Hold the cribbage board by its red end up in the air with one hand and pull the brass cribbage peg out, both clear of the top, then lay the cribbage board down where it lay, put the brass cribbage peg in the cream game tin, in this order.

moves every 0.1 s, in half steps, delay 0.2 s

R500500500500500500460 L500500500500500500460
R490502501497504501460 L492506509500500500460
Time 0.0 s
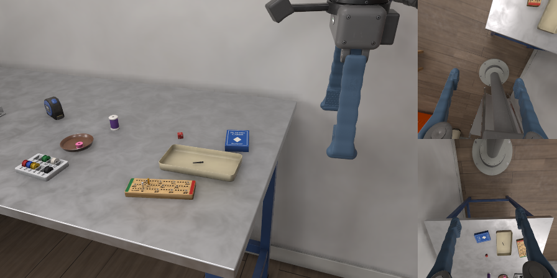C530 R577570439500600500478500402124e609525513 L545562360500600500522500598124e571506282

R477504502496512500460 L477516521501498503460
R456506505491522499500 L458530540501498506500
R438510508488532500460 L440542557502496508460
R423512510486540500460 L430552569502496508475
R414514512485544502460 L424556575502496511500
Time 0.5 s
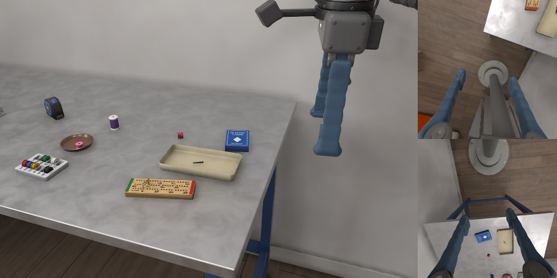C530 R571571439500600496468496405068e608527513 L539565365498600500521500598084e568507287

R410516511482546503472 L423560576502496511500
R408516510482548503500 L423560576502496511500
R407516512482548503500e485542493 L423560576502496511500
R407514512482548503500e483542489 L423560576504496512500
R407514512482548503500 L421562575504496512500
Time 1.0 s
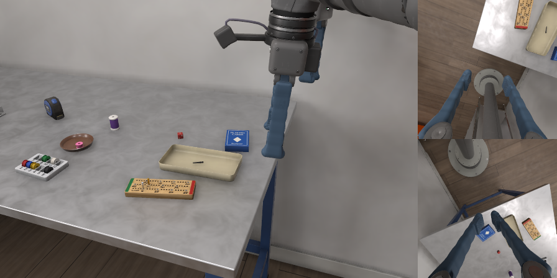C530 R553573441497599484440486421018e606534512 L523577380492600500518501598073e559513302

R407516512482548503500 L423562576504496512500
R407516512483548501500 L422564574503496514500
R407514512482548503500 L424564575503496514500
R407514512482548503500 L425566573503494514500
R407514512483548504500 L425568573504494512500
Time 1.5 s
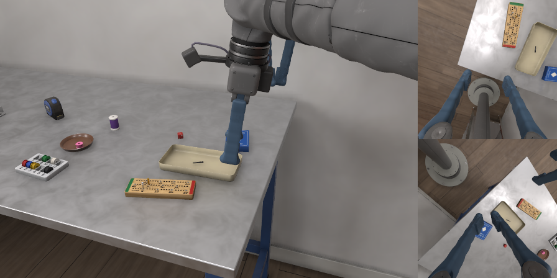C530 R534576443490596474417478448018e602541509 L507590395484599502515501599073e553521319

R407514512482548503500 L426570571502496511500
R405514511482548503500e474534469 L426572571502496511500
R409514513485546502500e474534469 L431572567502496511500
R417514511485542502500 L438572560504496512500
R432512509489536502500 L451566547502496511500
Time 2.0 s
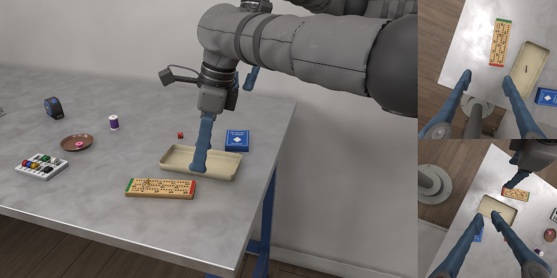C530 R515579445480592467405473482018e597547503 L492604409478598502511501599073e552532339

R446508506491528504500 L465558532502498511500
R465504503493518503500 L478542519
R480502502496510502500
hold
hold
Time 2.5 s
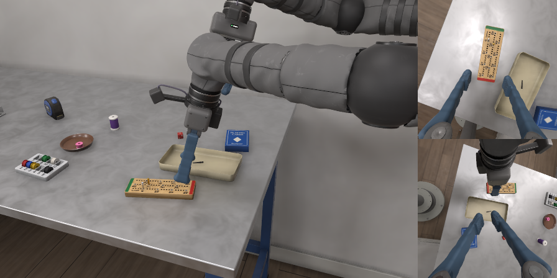C530 R504581446473590465404472501018e594550499 L485615416473596502510500600073e553540349

hold
hold
L502518501
L503538499
L503556499
L501562498
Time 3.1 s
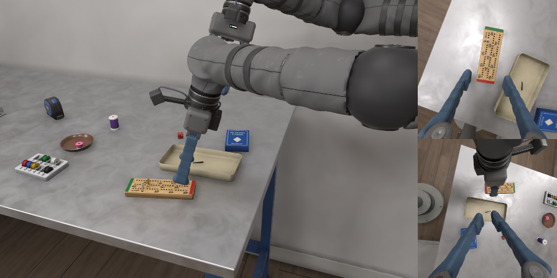C530 R504581446473590465404472502018e594550499 L485616416472596503510500600073e553542349

L500558500
L500548500
L500532500
L500520500
L498510499
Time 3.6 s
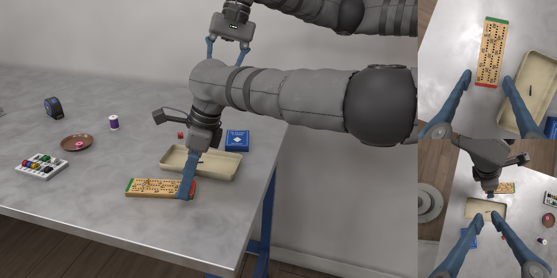C530 R504581446473590465404472502018e595550499 L485628416472596503510500600073e554548350

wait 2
L500502500500500500460
L500502500500500500490
L500502500500500500490
L500502500500500500490
hold
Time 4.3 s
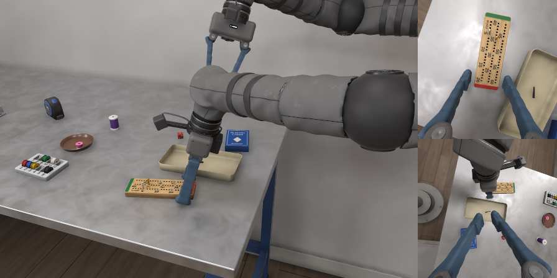C530 R504581446473590465404472502018e594550499 L485629416472596503510500600072e554549350

L500502500500500500460
L499504502501500498460
L499502502501500498460
L499502502500500500490
L500502500500500500490
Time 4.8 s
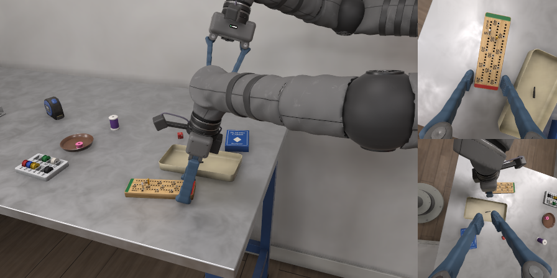C530 R504581446473590465404472502018e594550499 L485629416473596503510500600063e554549350

L501502503502500501460
L502502501500500500490
L502502501500500500490
L502502501500500500490
hold
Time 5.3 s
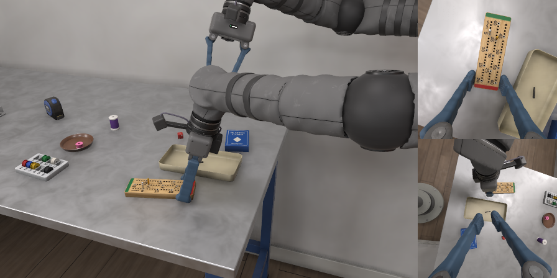C530 R504581446473590465404472502018e595550499 L485629416472596503510500600054e554549350

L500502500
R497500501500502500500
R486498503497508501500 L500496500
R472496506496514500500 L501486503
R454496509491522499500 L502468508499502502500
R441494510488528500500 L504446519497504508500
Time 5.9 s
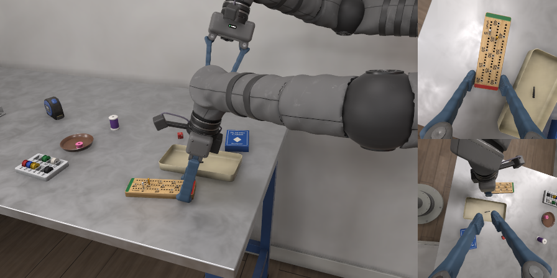C530 R502581446472589465404472505018e594550498 L485629416473596503510500600054e554548350

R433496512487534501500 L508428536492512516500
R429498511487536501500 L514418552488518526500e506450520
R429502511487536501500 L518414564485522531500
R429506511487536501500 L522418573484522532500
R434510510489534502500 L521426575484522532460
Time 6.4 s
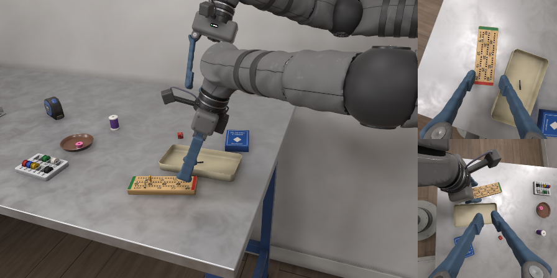C530 R489580448465587464408474529018e589550491 L487615423461592500518507598053e554540353

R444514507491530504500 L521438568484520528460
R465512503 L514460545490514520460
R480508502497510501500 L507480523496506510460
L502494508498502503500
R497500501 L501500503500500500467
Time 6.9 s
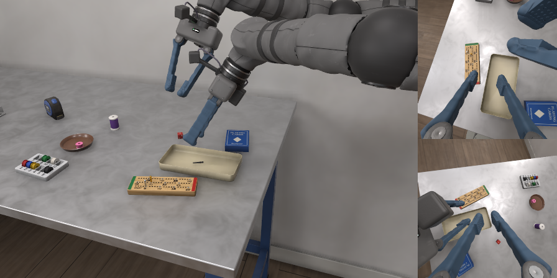C530 R479582449458584466414476546018e586550484 L490604435446584497527520594033e558532362

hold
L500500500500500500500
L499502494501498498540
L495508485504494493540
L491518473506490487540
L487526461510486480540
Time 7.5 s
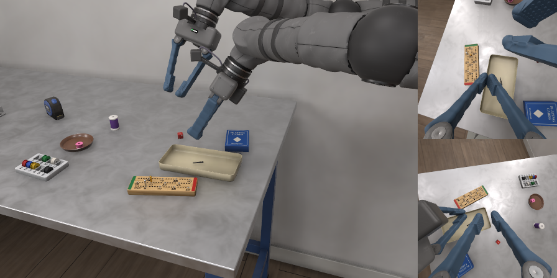C530 R479582449458584466415476546018e586550484 L490604435446584497526520594000e558533361

L485530453512482477533
L485532450513482475500
L484532447513480475500
L485532450512482474500
L485528453512482477500
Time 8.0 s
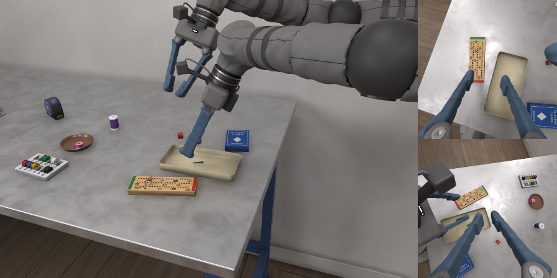C530 R479582449458584466415476546018e586550484 L487609427459591499518509598061e555537355

L489524462509486482500
L491518473506490487500
hold
L499504494
L501502498501498498500
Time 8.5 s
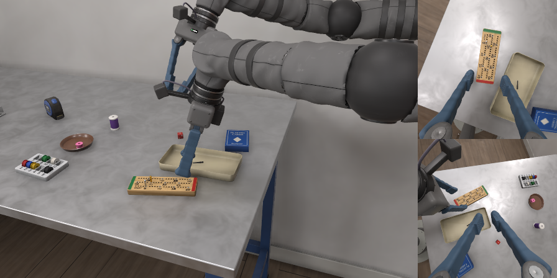C530 R479582449458584466415476546018e586550484 L485614419471596502508500600061e554540351

hold
hold
L500518500
L499538502
L499560502
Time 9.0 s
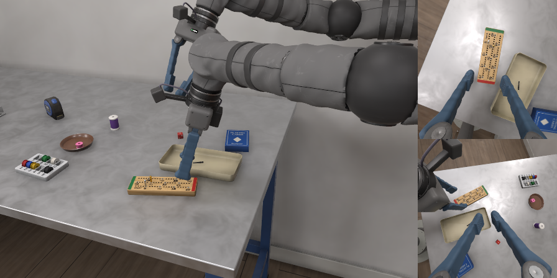C530 R479582449458584466415476546018e586550484 L485615418472596502507500600061e554541351

L499566502
L500562500
L500550500
L500534500
L500522500
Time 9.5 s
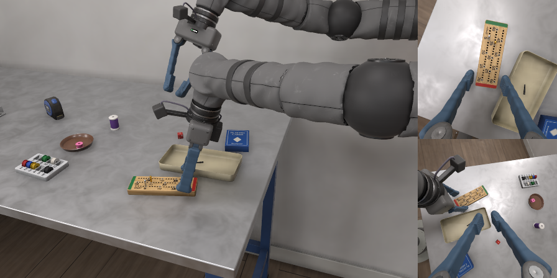C530 R479582449458584466415476546018e586550484 L485626418473596502507500600061e554548353

hold
hold
hold
L500504500500500500490
L500504500500500500490
L500504500500500500490
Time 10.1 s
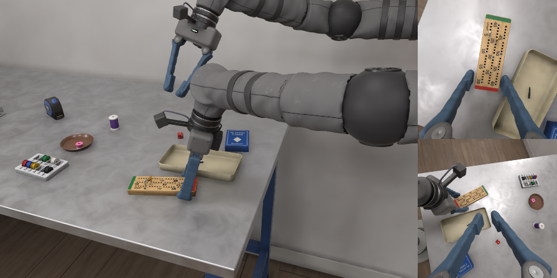C530 R479582449458584466415476546018e586550484 L485629418472596502507500600061e555549354

hold
L500504500500500500490
L500504500500500500490
L500504500500500500490
hold
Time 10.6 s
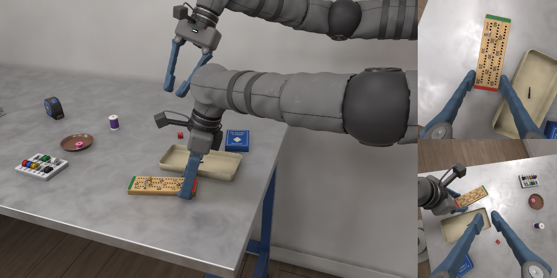C530 R479582449458584466415476546018e586550484 L485629418472596502507500600054e555549354

L500500500
R497502501500502500500 L500494500
R496502500 L501478503
R496504500498502499500 L501452506
R496504500497504501500 L502428515497506508500
R496502500 L506408528490514520500
R496504500 L510404544484522528500
R496502500500502500500 L516404560483526534500
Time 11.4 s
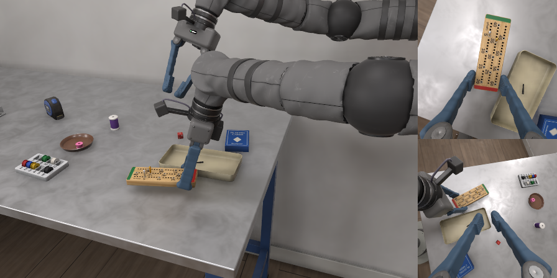C530 R478583449457584466416477548018e586550484 L485620420469595501510502599054e554543353

R496504500500504500500 L517416570482526536500e518450542
R496502500 L519432574483526534500
R494502501499504502500 L518450568484522528500
R494504501 L516464557489518521500
L512478541493512515500
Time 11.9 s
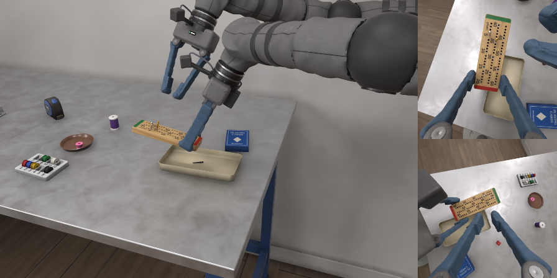C530 R477584449456584467417477550018e585550483 L488603434448585497525519595054e558533361

L507488523496506510500
hold
hold
hold
hold
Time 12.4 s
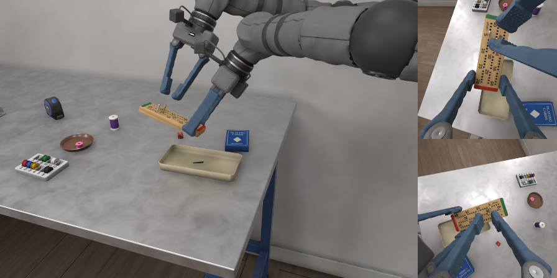C530 R477584449456583467417476551018e585551483 L490601439442581497529524593054e560531366

R494518498498502499500
R486536496
R483544494
R484540495499500497500
R489530495
R492520497
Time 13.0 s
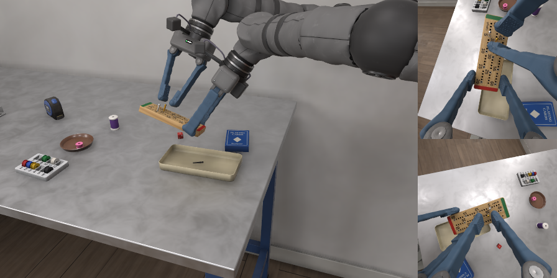C530 R474590448456583466417478552018e584552480 L490601439442581497529524593054e560531366

hold
hold
hold
hold
R500500500500500500482
hold
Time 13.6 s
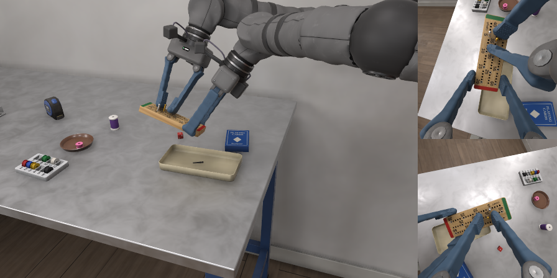C530 R473592448457584466417478552018e583553478 L490601439442582497529524593054e560531366

hold
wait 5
R502498501
R503496499
R504492500
R504488500
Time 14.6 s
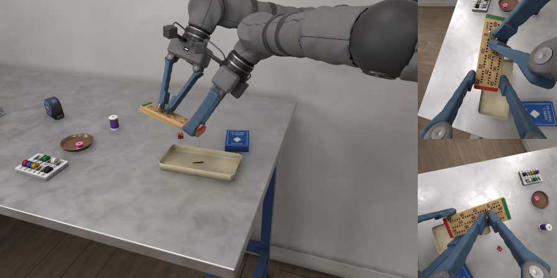C530 R473592448457584466417478552003e583552478 L490601439442581497529524593054e559531365

R506484502
R509480501
R511474502
R512470503
R513468506
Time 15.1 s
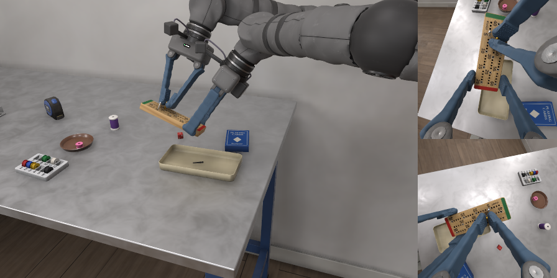C530 R474590448457584466417478552003e584552480 L490601439442581497529524593054e559531365

R513468506
R510474504
hold
hold
hold
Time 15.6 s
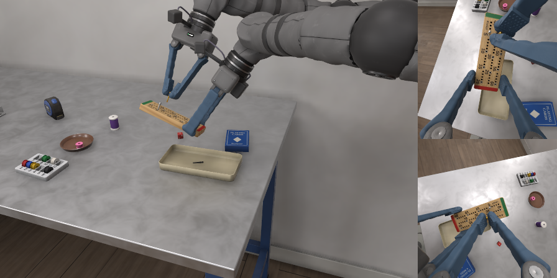C530 R477584449457584466417478552003e585549482 L490601439442582497529524593054e560531366

R500498500
hold
hold
hold
R507514497500498500500 L496508488503496495500
R510530495 L493520474505492489500
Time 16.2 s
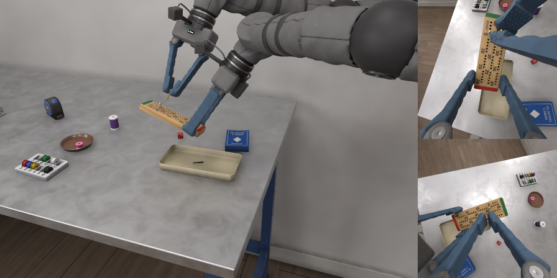C530 R477583449457584466417478551003e585549482 L490601439442582497529524593054e560531366

R513542494500496500500 L487534456510488480500
R513546494500494500500 L486544448512484474500
R513548494501494498500 L483550442513482473500
R510550495501494498500 L484556440514482471500
R509550496501494498500 L484558443514482471500
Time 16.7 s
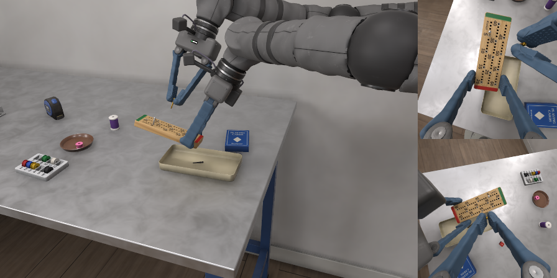C530 R479590448458584465416478549003e587554485 L488607431453588498523514596054e557535360

R508550495503494499500 L484562443514480471500
R507550497503494499500e506534499 L487564449513482473500
R507552497501494498500 L489564455511484476500
R507550497500494500500 L491560466508490484500
R507550497500494500500 L493554474
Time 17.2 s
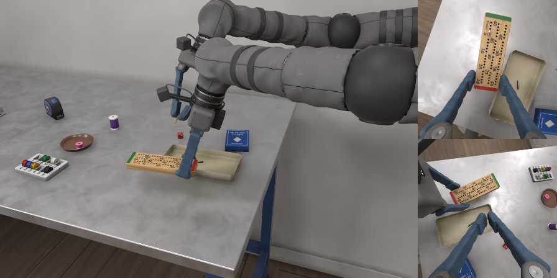C530 R481601448460585465414478545003e588560485 L485620420472596502512501599054e554544354

R506550499502494501500 L494542484
R504550498503494499500 L496530491
R503546499 L498518496
R503538499501496498500 L499512497
R501526498
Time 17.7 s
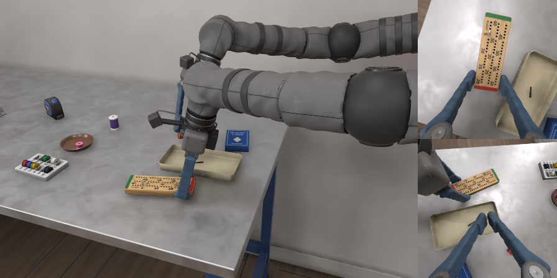C530 R482611447462585464412478541003e588565484 L484628416476597503510499600054e554549353

R500514500
hold
hold
hold
L500500500500498500518
hold
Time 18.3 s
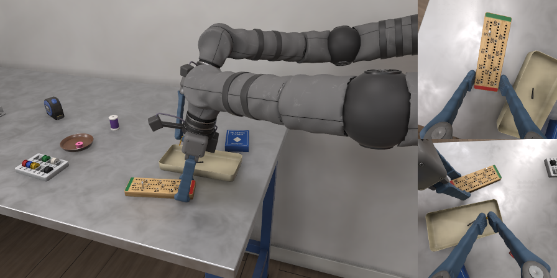C530 R482614447463585464411478540003e588566483 L484629416476597503510499600054e554550353

hold
L500500500500500500500
hold
hold
R500508500 L500494500
R500524500500502500500 L500482500
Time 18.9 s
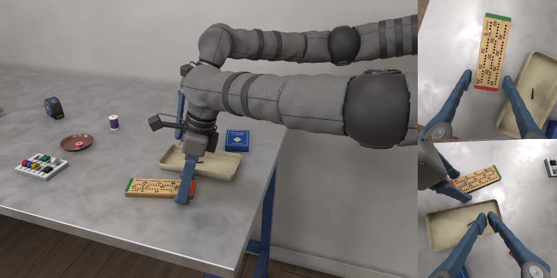C530 R482614447463585464411478540003e588566483 L484629416476597503509499600072e554550353

R500542500 L500462496
R499552502 L505436489
R499552502500502500500 L507416481
R500546500 L510402473
R500534500 L512408470
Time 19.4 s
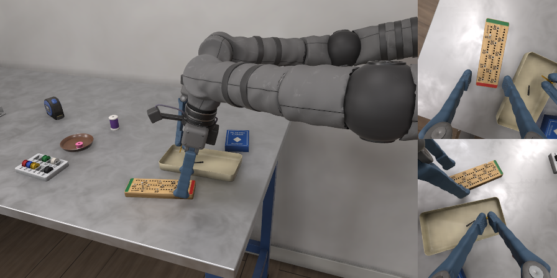C530 R482622447463585464411479541003e589570482 L485620415475597503509499600072e553544349

R500522500500502500500 L511424471
R500514500 L508448479
R499508502 L506472487
hold
hold
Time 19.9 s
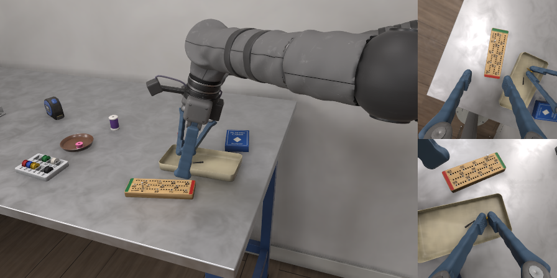C530 R482627447462585464412479542003e589572481 L486606410475597503509499600072e552534341

hold
hold
R500500500500500500520
hold
hold
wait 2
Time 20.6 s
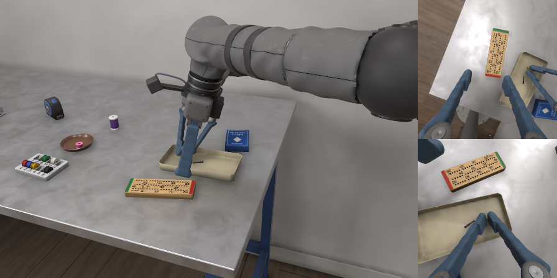C530 R482627447462585464412479542017e589572481 L487606410476597503509499600072e552533341

hold
R502494501
R502482501
R502462508
R505436518
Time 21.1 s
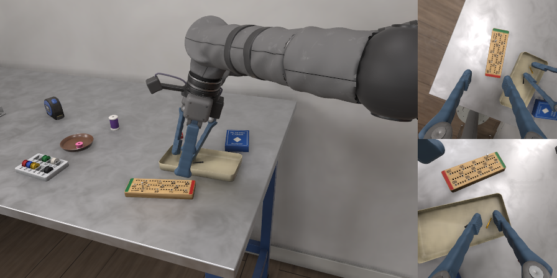C530 R482626448462585464412479542026e589571481 L487606410476597503509499600072e552533341

R509418530
R515408540e509464539
R515414543
R513430539
R511452528
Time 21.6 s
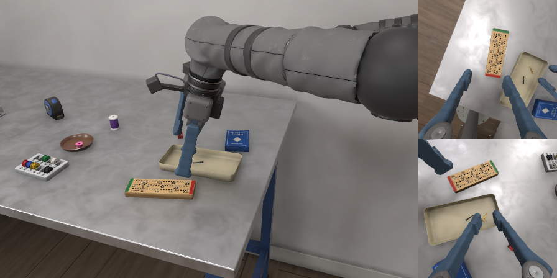C530 R483611453462585464412478542026e591565488 L487606410476597503509499600072e552533341

R506474516
hold
hold
hold
hold
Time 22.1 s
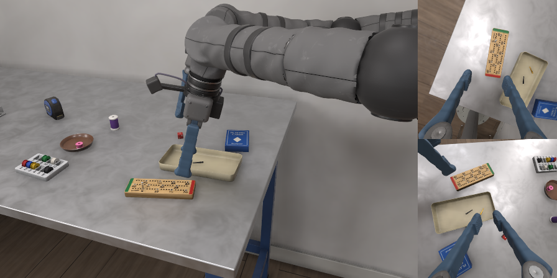C530 R485604457462585464412478542026e591562491 L487606410476597503509499600072e552533341

hold
hold
hold
hold
hold
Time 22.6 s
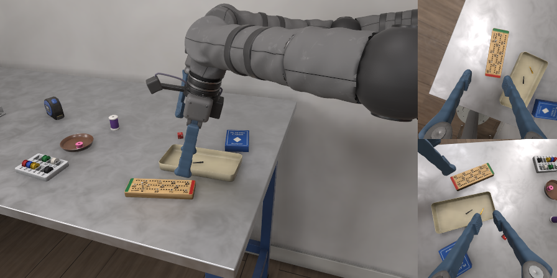C530 R485604457462585464412479542026e591562491 L487606410476597503509499600072e552533341

hold
hold
hold
hold
hold
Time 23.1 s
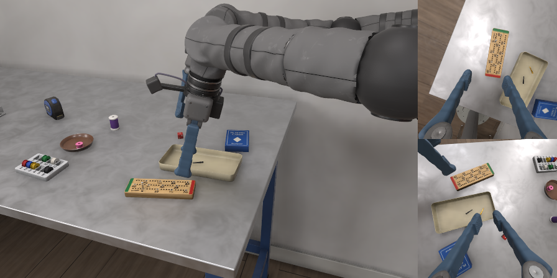C530 R485604457462585464412479542026e591562491 L487606410476597503509499600072e552533341

done
